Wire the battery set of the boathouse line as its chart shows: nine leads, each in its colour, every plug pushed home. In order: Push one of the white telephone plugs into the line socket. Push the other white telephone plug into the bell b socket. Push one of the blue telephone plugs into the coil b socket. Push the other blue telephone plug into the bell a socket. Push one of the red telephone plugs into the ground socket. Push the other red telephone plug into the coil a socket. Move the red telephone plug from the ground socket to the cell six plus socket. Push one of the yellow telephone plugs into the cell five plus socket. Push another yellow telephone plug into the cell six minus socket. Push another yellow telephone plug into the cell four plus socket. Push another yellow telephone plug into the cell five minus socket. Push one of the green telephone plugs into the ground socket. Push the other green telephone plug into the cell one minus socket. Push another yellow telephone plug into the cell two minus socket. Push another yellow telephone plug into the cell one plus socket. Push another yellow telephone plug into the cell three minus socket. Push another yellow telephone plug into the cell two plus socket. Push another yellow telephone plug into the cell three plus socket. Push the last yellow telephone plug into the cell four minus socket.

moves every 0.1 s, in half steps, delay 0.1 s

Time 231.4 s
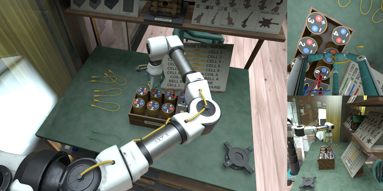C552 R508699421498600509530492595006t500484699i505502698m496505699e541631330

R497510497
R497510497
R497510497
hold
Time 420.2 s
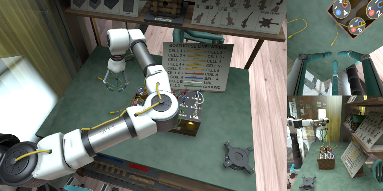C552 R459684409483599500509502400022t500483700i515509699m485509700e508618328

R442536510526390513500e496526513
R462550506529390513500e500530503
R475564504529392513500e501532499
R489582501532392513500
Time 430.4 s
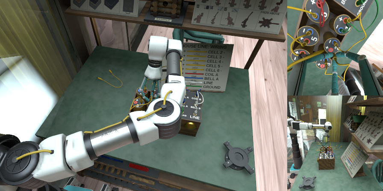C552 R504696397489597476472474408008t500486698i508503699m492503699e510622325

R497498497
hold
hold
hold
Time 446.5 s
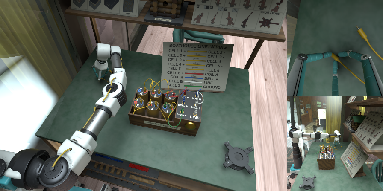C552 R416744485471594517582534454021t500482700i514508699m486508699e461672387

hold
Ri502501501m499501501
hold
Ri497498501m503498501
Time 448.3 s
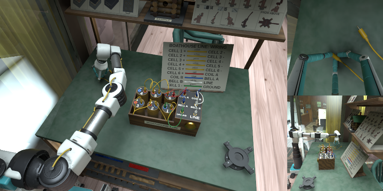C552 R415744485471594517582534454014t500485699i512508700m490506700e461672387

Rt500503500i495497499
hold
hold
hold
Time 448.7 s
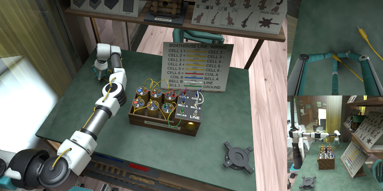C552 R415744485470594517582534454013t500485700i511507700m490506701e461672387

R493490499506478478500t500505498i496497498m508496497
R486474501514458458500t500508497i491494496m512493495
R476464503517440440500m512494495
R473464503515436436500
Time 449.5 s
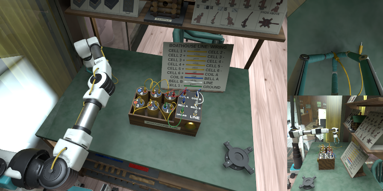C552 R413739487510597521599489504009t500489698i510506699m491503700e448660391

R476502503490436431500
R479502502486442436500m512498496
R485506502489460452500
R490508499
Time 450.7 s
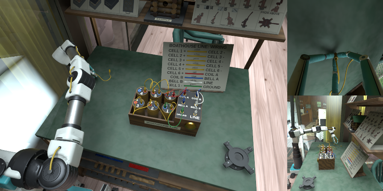C552 R407741486543587525574450544008t500490698i510507699m492504700e425658395

R497466497493500510500m510495496
R504452501490500520500
R510450504484500529500
R512458505483500531500
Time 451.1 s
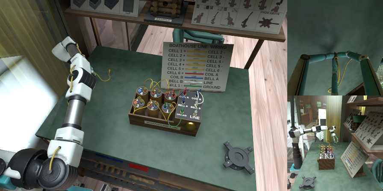C552 R406736485537590522578457546008t500490699i511506699m492503700e426656394

R507474504
R501486501493500510500
hold
hold
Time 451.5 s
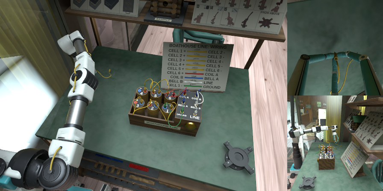C552 R407732486527595516582469548008t500490699i511506699m492503700e429656394

hold
hold
R498474496503498508500
R501444496507496520500
R507408495511496532500
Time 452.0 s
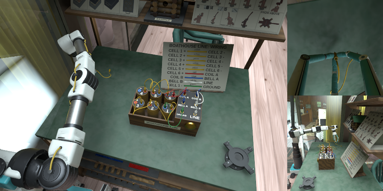C552 R407730486525596516582470549008t500490699i511506699m492503700e429656394

R510390492513496539500
R508396494512496538500
R505414494510496531500
R501446496507496520500
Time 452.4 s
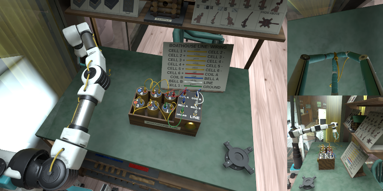C552 R407714486504597524586484549008t500490699i511506699m492503700e445649390

hold
hold
hold
hold
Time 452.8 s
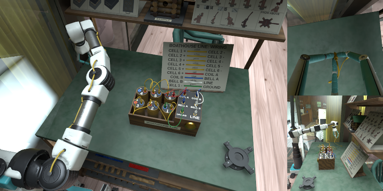C552 R407709486498597526586488550008t500490699i511506699m492503700e450647388

hold
hold
R499500499
hold
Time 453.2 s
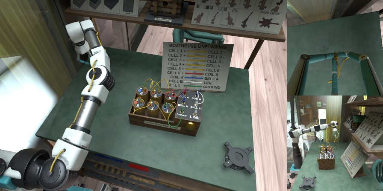C552 R407709486498597526586489550008t500490699i511506699m492503700e450647388

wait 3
R497490497
R497478497e490486499
R497460497
R498454496e486468495
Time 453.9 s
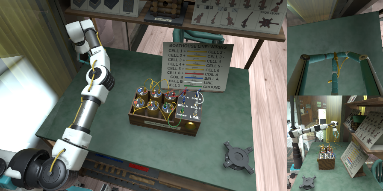C552 R407708486498597526586489550008t500490699i511506699m492503700e449646388

R497458494501500499500e487472496
R497464497e490478499
R497458497e489476498
R497450497e483470498
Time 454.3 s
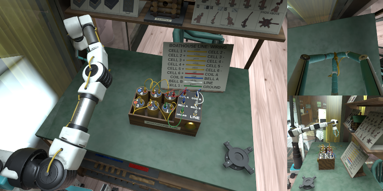C552 R407701486498597526586488550008t500490699i511506699m492503700e448641387

R497444497e481458497
R497442497e479454497
R497442497e481452497
R499444499e481454497
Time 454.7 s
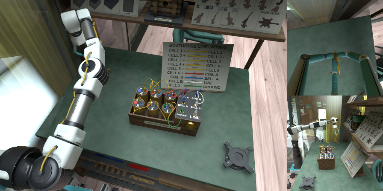C552 R407692485499596526586488550008t500490699i511506699m492503700e445634386

R499448499e483458498
R496454499e484464499
R496454499e487462499
R497448497e487456499
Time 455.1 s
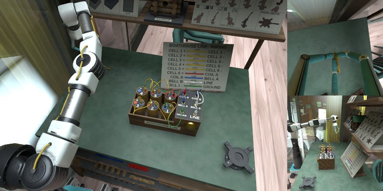C552 R407683486499597526586488550008t500490699i511506699m492503700e443626385

R499444499e487454499
R498446496e487454502
R497448497e489454501
R497448497e489454501
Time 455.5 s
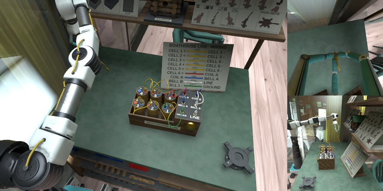C552 R407675486499597526586488550008t500490699i511506699m492503700e442618385

R497450497500500500500e489456501
R497454497e490462502
R497464497e494466503
R497476497e496476504
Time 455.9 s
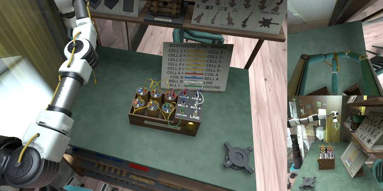C552 R407667486498597526586488550008t500490699i511506699m492503700e441610384

R497488497
hold
hold
hold
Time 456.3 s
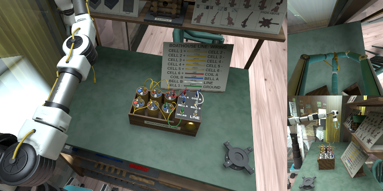C552 R407664486498597526586488550008t500490699i511506699m492503700e441607384

hold
hold
hold
hold
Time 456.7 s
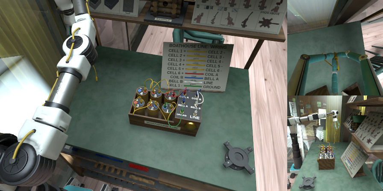C552 R407664486498597526586488550008t500490699i511506699m492503700e441607384

hold
hold
hold
hold
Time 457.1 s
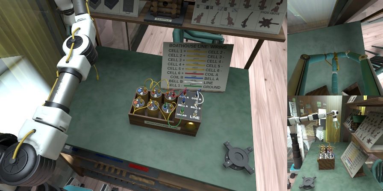C552 R407664486498597526586488550008t500490699i511506699m492503700e441607384

R504498487499496499500
R509498476497490497500
R518500457496482496500
R526500442494476495500
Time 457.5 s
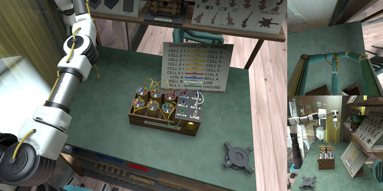C552 R408664485499597525585488551008t500490699i511506699m492503700e442607384

R533500425491468492500
R540500412490460491500
R548500394488452489500
R555502380485444489500
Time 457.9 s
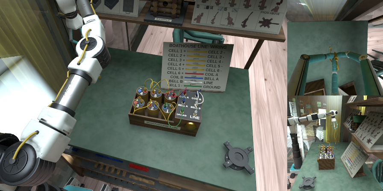C552 R413665474499598522575487565008t500490699i511506699m492503700e455606379

R563504365483438489500
R568510357481434491500
R566514360481434491500
R562514370483438492500
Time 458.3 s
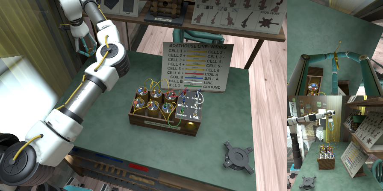C552 R424666452499599514548489587008t500490699i511506699m492503700e474606369

R553514386483446495500
R544514402484454496500
R534514418487462499500
R528514434490468499500
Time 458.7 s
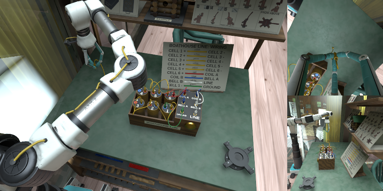C552 R434668432499600505516495599008t500490699i511506699m492503700e487608358

R520514451493476499500
R513516465496484499500
R506530478e515508484
R502546489497496500500
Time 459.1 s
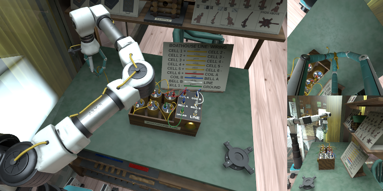C552 R438671422500600501501499600008t500490699i511506699m492503700e493611353

R508562491
R516570488
R529574480
R540574474
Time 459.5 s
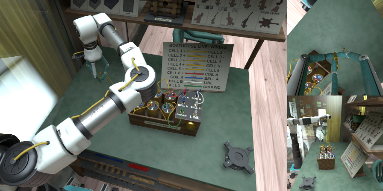C552 R440680421500600500499500600008t500490699i511506699m492503700e494614351

R551568468504500498500
R564560466506500497500
R579540461513500495500
R593524458515500492500
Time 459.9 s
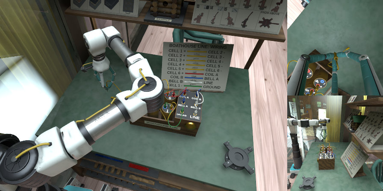C552 R448692416500600501499499600008t500490699i511506699m492503700e500619344

R601508457521500492500
R604502457521500492500
R604500457521500492500
R603502456519500491500
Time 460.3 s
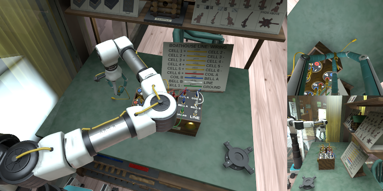C552 R465695410504599511499489599008t500490699i511506699m492503700e509622327

R590506458
R575510463507500495500
R546508474
hold
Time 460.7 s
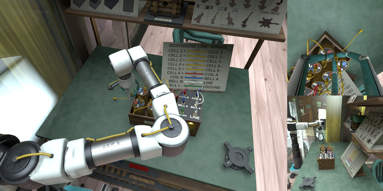C552 R481696404508598520498480598008t500490699i511506699m492503700e514624310

hold
hold
hold
hold
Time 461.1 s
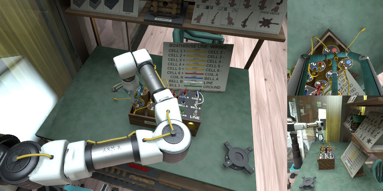C552 R484697403508598520498480598008t500490699i511506699m492503700e514624307

hold
R497496500
hold
hold
